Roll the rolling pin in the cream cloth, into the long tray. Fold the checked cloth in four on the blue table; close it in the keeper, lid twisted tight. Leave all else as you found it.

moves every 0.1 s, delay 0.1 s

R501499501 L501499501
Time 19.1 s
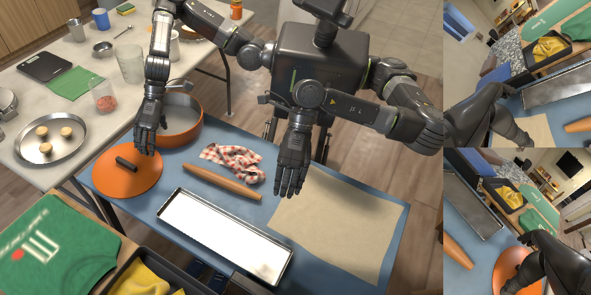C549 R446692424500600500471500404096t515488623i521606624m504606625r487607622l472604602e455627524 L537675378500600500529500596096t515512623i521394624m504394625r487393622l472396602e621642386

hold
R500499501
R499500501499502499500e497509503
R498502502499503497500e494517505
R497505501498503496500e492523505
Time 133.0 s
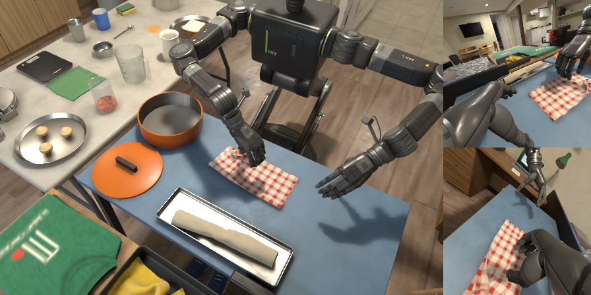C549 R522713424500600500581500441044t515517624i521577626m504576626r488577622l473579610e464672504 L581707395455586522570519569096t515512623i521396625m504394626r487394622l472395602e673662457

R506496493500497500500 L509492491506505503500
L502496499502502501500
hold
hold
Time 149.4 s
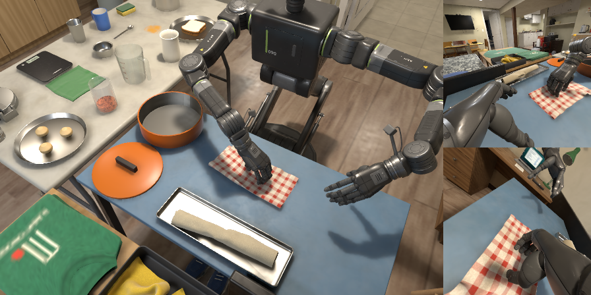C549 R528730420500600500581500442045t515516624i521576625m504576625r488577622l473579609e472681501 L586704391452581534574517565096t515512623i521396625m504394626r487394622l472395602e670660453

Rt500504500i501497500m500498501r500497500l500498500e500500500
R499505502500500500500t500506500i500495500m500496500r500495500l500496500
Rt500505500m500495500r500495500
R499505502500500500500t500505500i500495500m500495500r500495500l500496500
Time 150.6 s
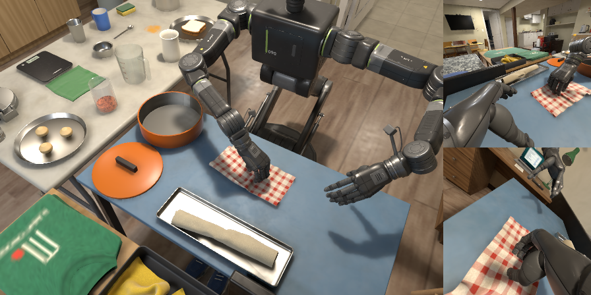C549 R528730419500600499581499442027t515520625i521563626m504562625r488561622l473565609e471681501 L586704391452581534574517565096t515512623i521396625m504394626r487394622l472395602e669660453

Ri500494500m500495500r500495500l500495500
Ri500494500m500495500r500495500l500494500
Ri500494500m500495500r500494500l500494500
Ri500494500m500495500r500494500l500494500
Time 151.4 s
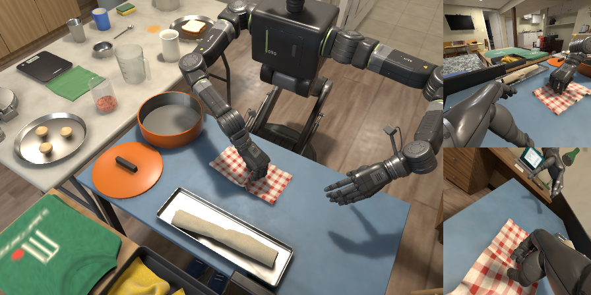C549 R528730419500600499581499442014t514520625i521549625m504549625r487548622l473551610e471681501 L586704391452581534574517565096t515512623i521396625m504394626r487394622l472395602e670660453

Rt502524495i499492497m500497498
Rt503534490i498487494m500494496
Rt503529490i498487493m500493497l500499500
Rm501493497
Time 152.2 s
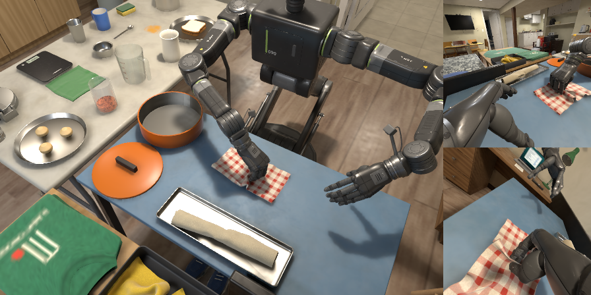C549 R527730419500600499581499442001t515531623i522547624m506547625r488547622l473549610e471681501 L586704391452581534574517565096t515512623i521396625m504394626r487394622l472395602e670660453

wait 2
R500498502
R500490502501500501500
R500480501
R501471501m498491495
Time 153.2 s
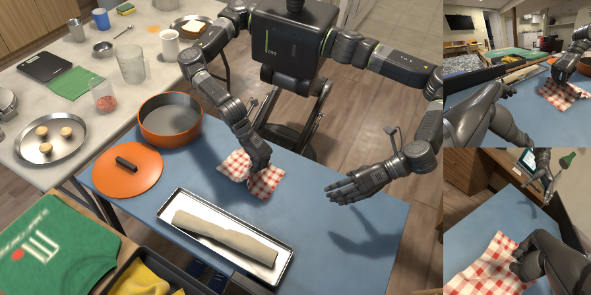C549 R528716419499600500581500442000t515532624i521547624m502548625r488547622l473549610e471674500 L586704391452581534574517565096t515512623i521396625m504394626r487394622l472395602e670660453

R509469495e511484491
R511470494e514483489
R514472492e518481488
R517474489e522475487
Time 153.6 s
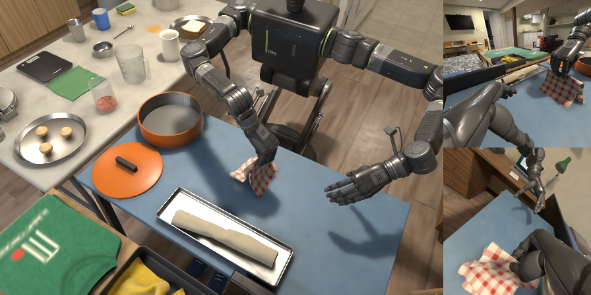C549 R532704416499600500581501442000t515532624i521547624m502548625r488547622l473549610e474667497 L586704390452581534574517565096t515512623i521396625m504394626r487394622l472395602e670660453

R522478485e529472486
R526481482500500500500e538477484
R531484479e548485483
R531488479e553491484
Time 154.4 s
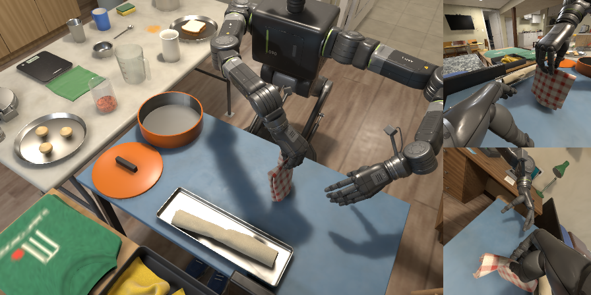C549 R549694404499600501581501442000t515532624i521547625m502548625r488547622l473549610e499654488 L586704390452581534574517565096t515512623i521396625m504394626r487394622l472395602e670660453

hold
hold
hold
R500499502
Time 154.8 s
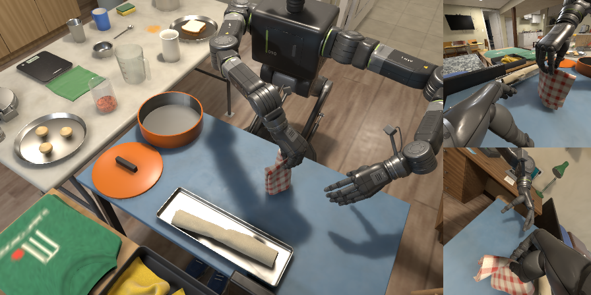C549 R549694404499600500581501442000t515532624i521547625m502548625r488547622l473549610e499654488 L586704390452581534574517565096t515512623i521396625m504394626r487394622l472395602e670660453

R500499503
hold
hold
hold
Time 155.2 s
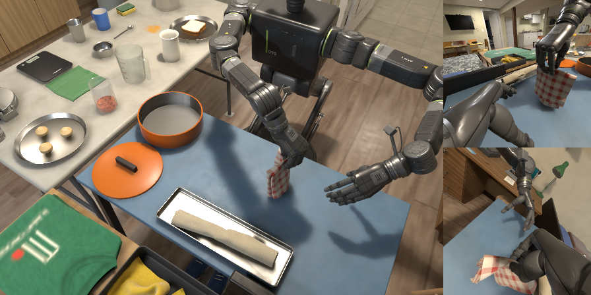C549 R549694405499600500581501442000t515532624i521547625m502548625r488547622l473549610e498654488 L586704390452581534574517565096t515512623i521396625m504394626r487394622l472395602e670660453

hold
hold
hold
hold
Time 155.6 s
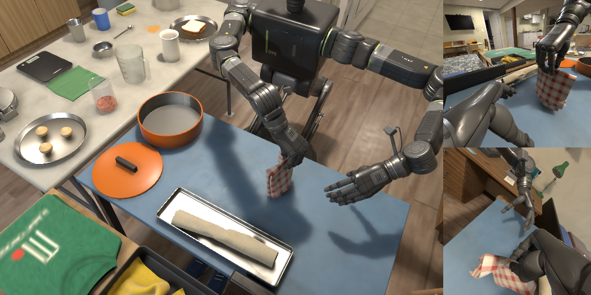C549 R549694405499600500581501442000t515532624i521547625m502548625r488547622l473549610e498654488 L586704390452581534574517565096t515512623i521396625m504394626r487394622l472395602e670660453

hold
hold
hold
hold
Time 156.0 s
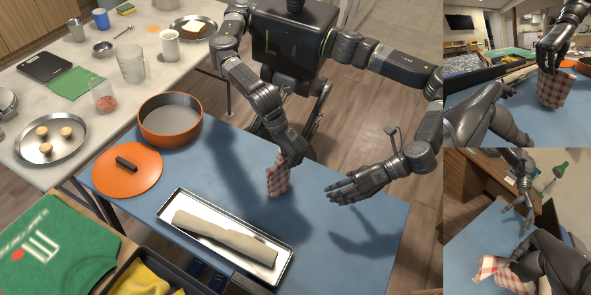C549 R549694405499600500581501442000t515532624i521547625m502548625r488547622l473549610e498654488 L586704390452581534574517565096t515512623i521396625m504394626r487394622l472395602e670660453

hold
hold
hold
hold
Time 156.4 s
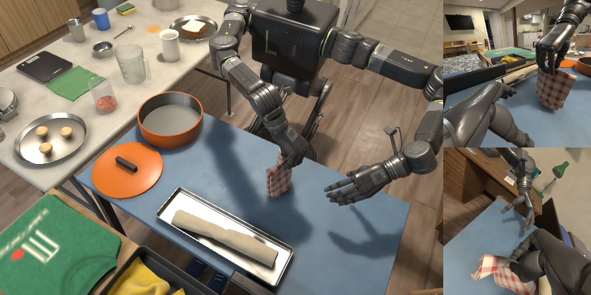C549 R549694405499600500581501442000t515532624i521547625m502548625r488547622l473549610e498654488 L586704390452581534574517565096t515512623i521396625m504394626r487394622l472395602e670660453

R488507510498500497500
R477515519496500495500
R468520524496500494500
R471519524496500494500
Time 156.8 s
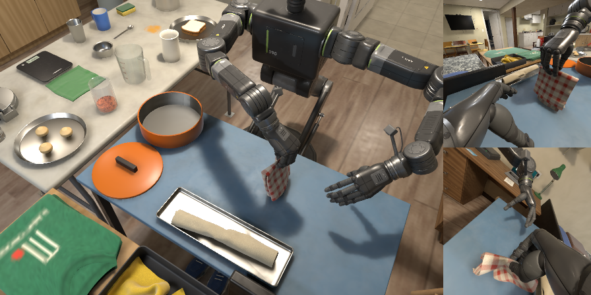C549 R543698409504600497581495442000t515532624i521547625m502548625r488547622l473549610e488658490 L586704390452581534574517565096t515512623i521396625m504394626r487394622l472395602e670660453

R474519523497500494500e460519521
R475519521497500495500e465517521
R475518520497500496500
R475519519497500496500
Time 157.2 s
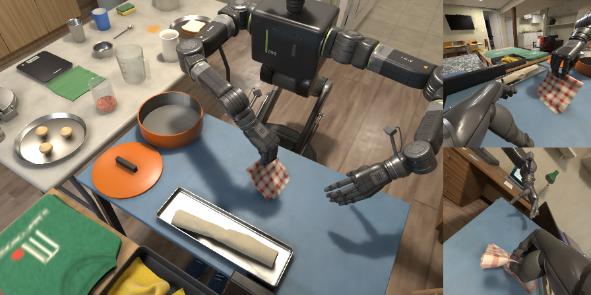C549 R533706417511599492580486442000t515532624i521547625m502548626r488547622l473549610e470665499 L586704391452581534574517565096t515512623i521396625m504394626r487394622l472395602e670660453

R476517518498499496500
R477517518498499496500
R478517518497500496500
R478518517497500496500
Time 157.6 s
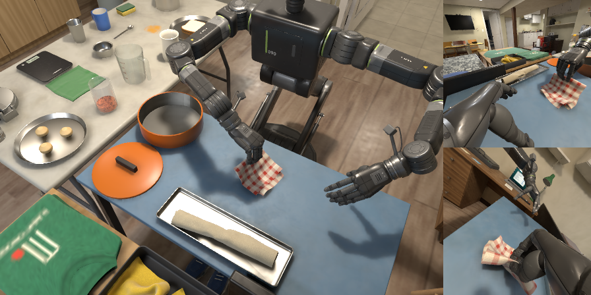C549 R523713424516598488580480443000t515532624i521547625m502548626r488547622l473549610e459673508 L586704390452581534574517565096t515512623i521396625m504394626r487394622l472395602e670660453

R478518516498500496500e485516522
R479518516498500496500
R481517515497500496500
R482516514497500497500
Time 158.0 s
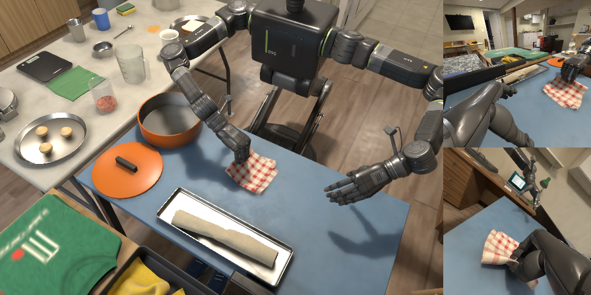C549 R515721430522596485578473444000t515533624i521547625m502548626r488547622l473549610e452681518 L586704391452581534574517565096t515512623i521396625m504394626r487394622l472395602e670660453

R484515513499500498500
R486514511500500499500
R492509507t503519493i499493496m502497497r500505500l499505500
Rt501505499i500512502m501510500r498514500l498511501
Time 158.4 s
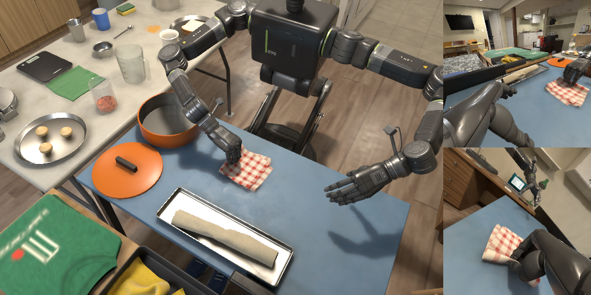C549 R509727434524596483578470444000t515533624i521548625m502548626r488547622l473549610e449687525 L586704391452581534574517565096t515512623i521396625m504394626r487394622l472395602e670660453

R500500501t500494501i500518501m501516500r500516500l499519500
Rt500490502i499519501m501515500r500516500
Rt500490501i499512499m501512499l501508499
Ri500504499m501506500l501505499
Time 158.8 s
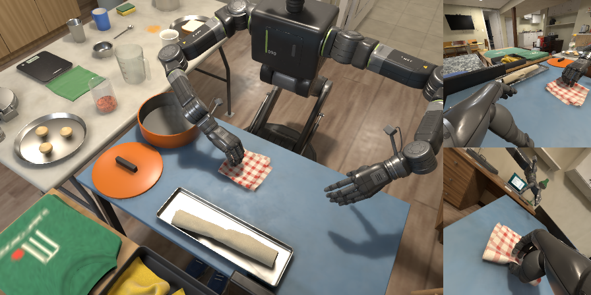C549 R509728434524596483578470444023t515528625i521567626m504564625r487566622l472567610e449687526 L586704390452581534574517565096t515512623i521396625m504394626r487394622l472395602e670660453

hold
R499496502500500501500t500499500i500501500m500501500r500502500l500503500
R498487503504500506500t500494500i500506500m500506500r500507500l500507500
R496476504508500511500l500506500
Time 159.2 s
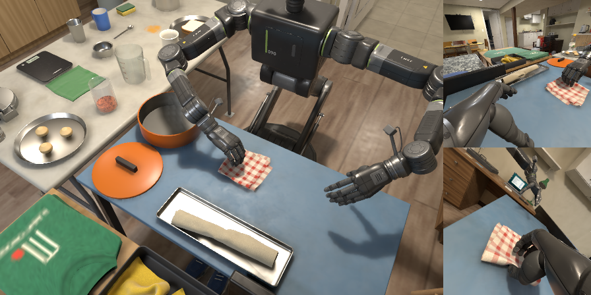C549 R508727434523596484578472444029t515525624i521569625m504569625r487569622l473572609e449687526 L586704391452581534574516565096t515512623i521396625m504394626r487394622l472395602e670660453

R495469504510500514500e500458483
R495471505509500513500e502460484
R496481504506500509500
R498492502
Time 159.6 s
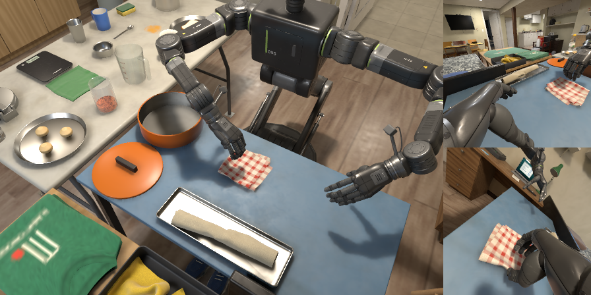C549 R506717436506600496581493442040t515520624i521574625m504574625r487575622l473577609e449673521 L586704390452581534574517565096t515512623i521396625m504394626r487394622l472395602e670660453

hold
hold
hold
hold
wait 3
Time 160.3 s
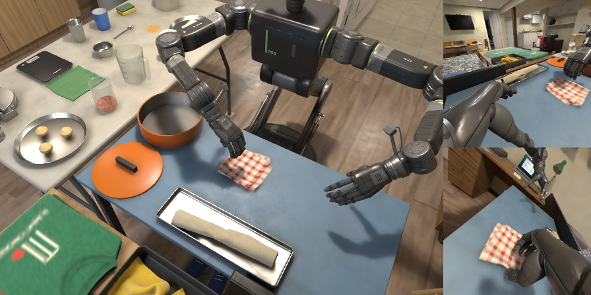C549 R506716436504600497581495442040t515519624i521574625m504574625r487575622l473577609e449670519 L586704391452581534574517565096t515512623i521396625m504394626r487394622l472395602e670660453

R499498501
hold
hold
R500499501
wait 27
R500501501
R501511500502498502500
R501522499503496504500
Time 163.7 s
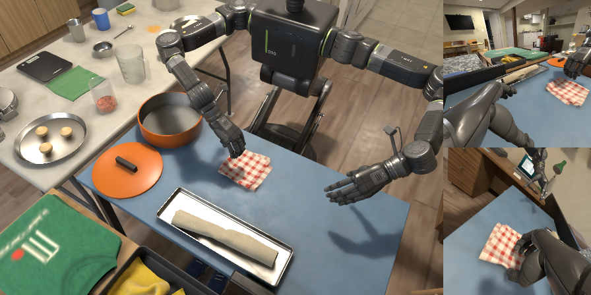C549 R506717436504600497581495442040t515519624i521574625m504574625r487575622l473577609e449670519 L586704391452581534574517565096t515512623i521396625m504394626r487394622l472395602e670660453

R502526499
R501524499501498502500
R500520500
R500516501
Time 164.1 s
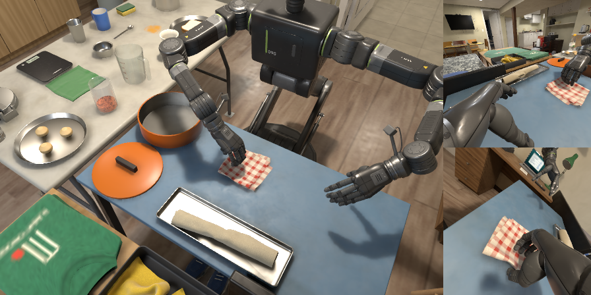C549 R506727435500600500584500445040t515519624i521574625m504574625r487575622l473577609e452674517 L586704390452581534574516565096t515512623i521396625m504394626r487394622l472395602e670660453

R500509502
R500503501
hold
Rt500503500i500499500m500498500r500496500l500497500
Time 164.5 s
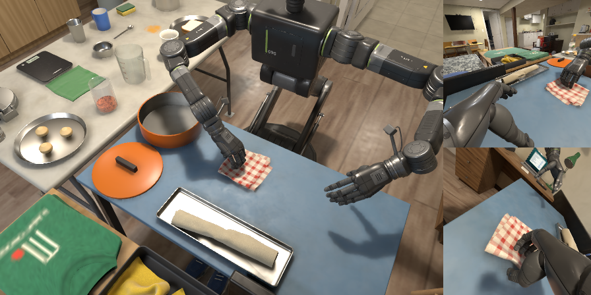C549 R506730435500600500584500445039t515519624i521574625m504574625r487575622l473577609e453677516 L586704391452581534574517565096t515512623i521396625m504394626r487394622l472395602e670660453

Rt500505500i500497500m500496500r500494500l500495500
Rr500494500l500495500
Rt500504500i500497500m500496500r500494500l500495500
Rt500503500i500497500m500496500r500494500l500495500
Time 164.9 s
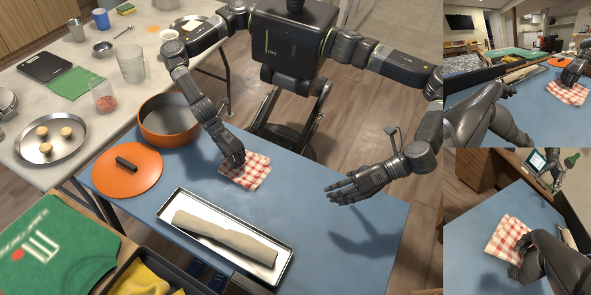C549 R506730435500600500584500446032t515524624i521571625m504571625r487569622l473572609e453677516 L586704390452581534574516565096t515512623i521396625m504394626r487394622l472395602e670660453

Rt500503500r500494500l500495500
Rt500503500i500497500m500496500r500494500l500495500
Rt500504500m500496500r500494500l500495500
Ri500497500r500494500l500496500
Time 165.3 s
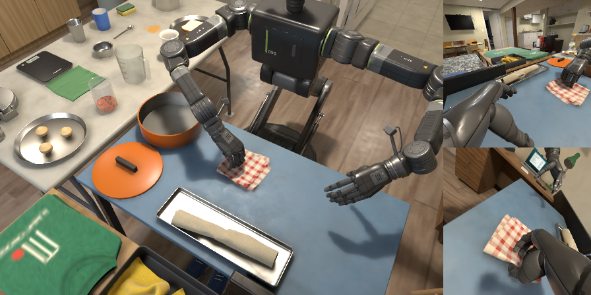C549 R506730435500600500584500446025t515527624i521568625m504567625r487561622l473565609e453677516 L586704391452581534574517565096t515512623i521396625m504394626r487394622l472395602e670660453

Rt500504500m500496500r500494500l500496500
Rt500504500i500498501m500496501r500494500l500496500
Rt499504500i500497501m500496501r501494499l500496500
Rt499504500i500497500m500495500r501494499l500496500
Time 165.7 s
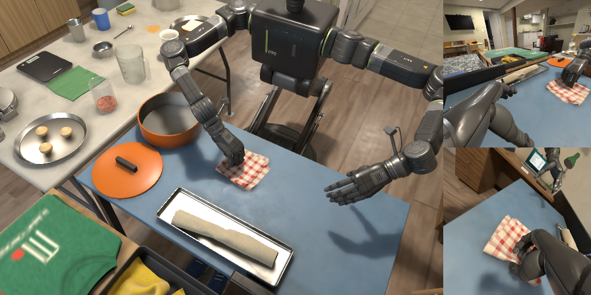C549 R506730435500600500584500445017t516532624i521566625m504563625r487553622l473560609e453677516 L586704391452581534574517565096t515512623i521396625m504394626r487394622l472395602e670660453

Rt500504500i500495500m500494500r500494500l500496500
Rt500504500i500495500m500495500l500495500
Rt500505500i500495500m500495500r500498500l500495500
Rt500506500i500494500m500494500l500495500
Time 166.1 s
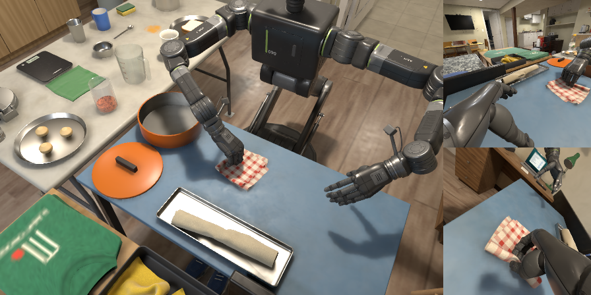C549 R506730435500600500584500445009t515535625i521561626m504558626r487547622l473554609e453677516 L586704391452581534574517565096t515512623i521396625m504394626r487394622l472395602e670660453

Rt500507500i500494500l500495500
Rt500504499i500493499m500499499
Ri500493499
Rt500503498i500493499
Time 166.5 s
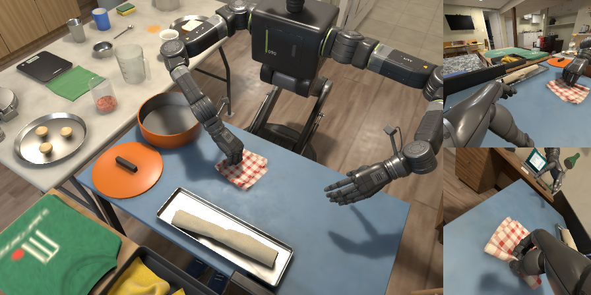C549 R506730435500600500584500446005t515536626i521556626m504557626r488547622l473549609e453677516 L586704391452581534574517565096t515512623i521396625m504394626r487394622l472395602e670660453

Rt500506498i500496499r500502500l500502500
Rt501514496i499494497m500497499
Rt502522493i499491496m500495498l500502500
R499500502t503526490i499488494m500494497
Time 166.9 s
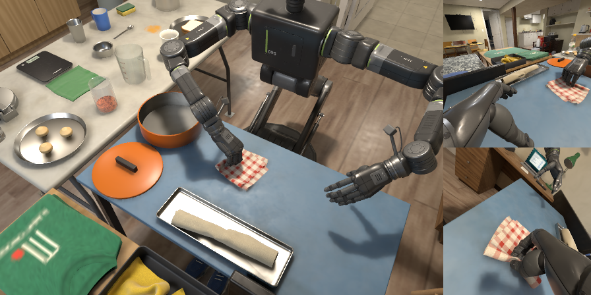C549 R506730435500600500584500445002t514538625i521555626m504555625r488549622l473550609e453677516 L586704391452581534574517565096t515512623i521396625m504394626r487394622l472395602e670660453

R500490502
R501477501i499487495e499486498
R501467501e498481498
R500463501e498480499
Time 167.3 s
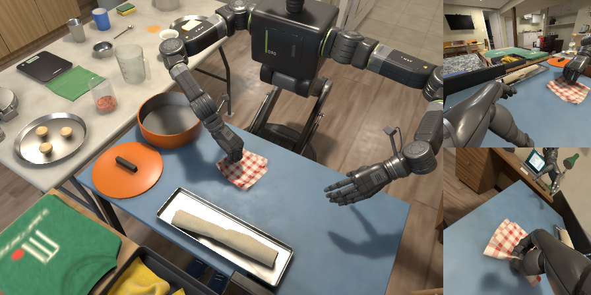C549 R506724435500600500584500445000t515540624i522556626m504555625r488549622l473551609e452675516 L586704390452581534574516565096t515512623i521396625m504394626r487394622l472395602e670660453

R498462503e498481500
R496459503e498480501
R495459504e497480502
R494457505e497480503
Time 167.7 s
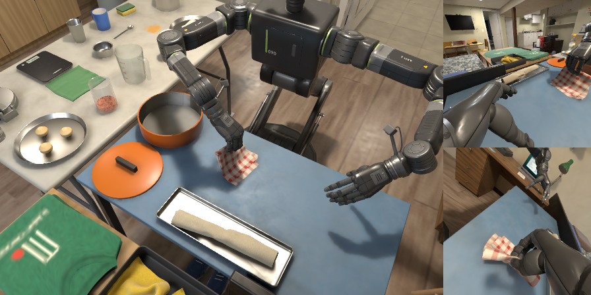C549 R506709435500600500584500445000t515540624i522555626m504555625r488549622l473551609e451666516 L586704391452581534574517565096t515512623i521396625m504394626r487394622l472395602e670660453

R493456506e498479503
R492455506e499479503
R493456506e500479502
R493457506e501480501
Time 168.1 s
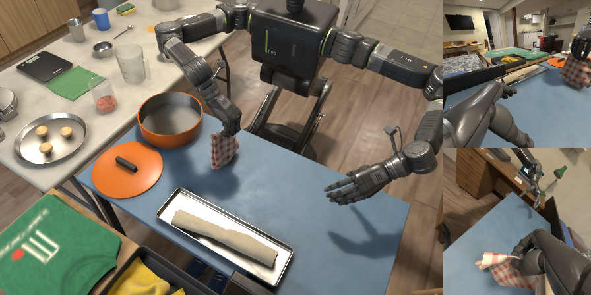C549 R503692437500600500584500445000t515540624i522555626m504555625r488549622l473551609e450658518 L586704391452581534574517565096t515512623i521396625m504394626r487394622l472395602e670660453

R493456506e502479501
R493459506e503480500
R495473504
R498488503
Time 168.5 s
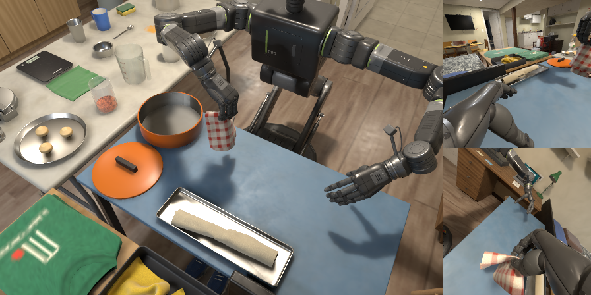C549 R500675439500600500584500445000t515540624i522555626m504555625r488549622l473551609e450650519 L586704391452581534574517565096t515512623i521396625m504394626r487394622l472395602e670660453

hold
R500499501
hold
hold
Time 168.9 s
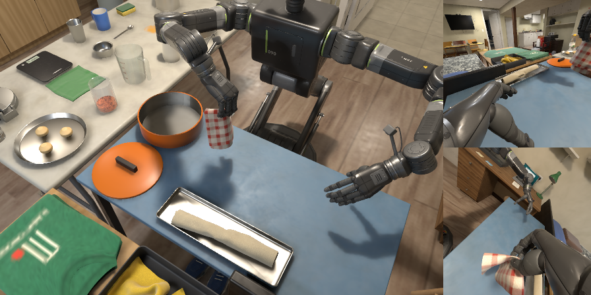C549 R500674439500600500584500445000t515540624i522555626m504555625r488549622l473551609e450648519 L586704390452581534574516565096t515512623i521396625m504394626r487394622l472395602e670660453

hold
hold
hold
hold
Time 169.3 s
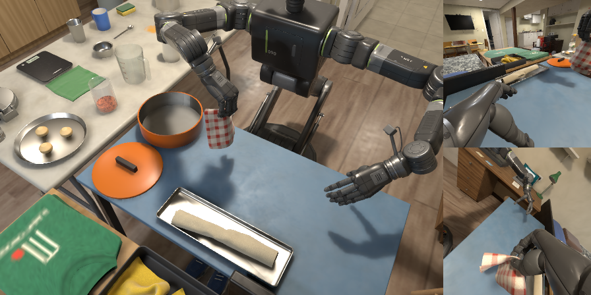C549 R500674439500600500584500445000t515540624i522555626m504555625r488549622l473551609e450648519 L586704391452581534574517565096t515512623i521396625m504394626r487394622l472395602e670660453

hold
hold
hold
hold
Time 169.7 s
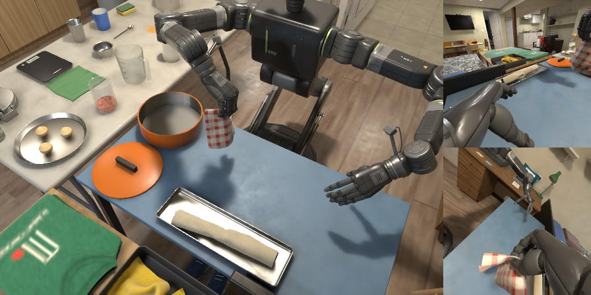C549 R500674439500600500584500445000t515540624i522555626m504555625r488549622l473551609e450648519 L586704391452581534574517565096t515512623i521396625m504394626r487394622l472395602e670660453

hold
hold
hold
hold
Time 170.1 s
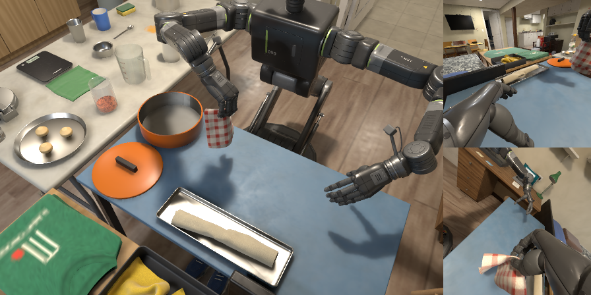C549 R500674439500600500584500445000t515540624i522555626m504555625r488549622l473551609e450648519 L586704391452581534574517565096t515512623i521396625m504394626r487394622l472395602e670660453

hold
hold
hold
hold
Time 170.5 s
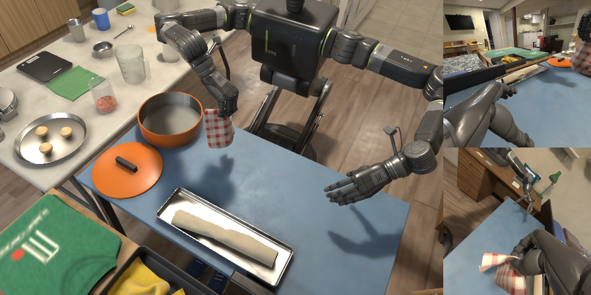C549 R500674439500600500584500445000t515540624i522555626m504555625r488549622l473551609e450648519 L586704391452581534574517565096t515512623i521396625m504394626r487394622l472395602e670660453

hold
hold
hold
hold
hold
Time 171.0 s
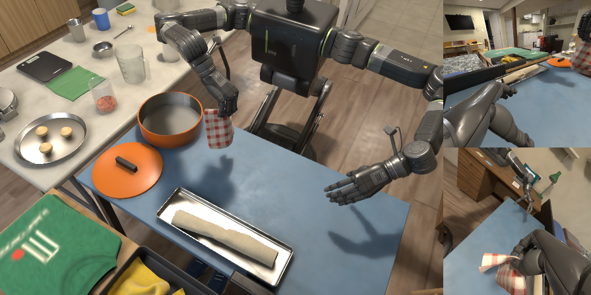C549 R500674439500600500584500445000t515540624i522555626m504555625r488549622l473551609e450648519 L586704391452581534574517565096t515512623i521396625m504394626r487394622l472395602e670660453

hold
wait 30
R481498513500505500500 L488500509501499500500
R462497525500510500500 L476502517503498501500
R450496532499513499500e473502545 L468502523503498502500
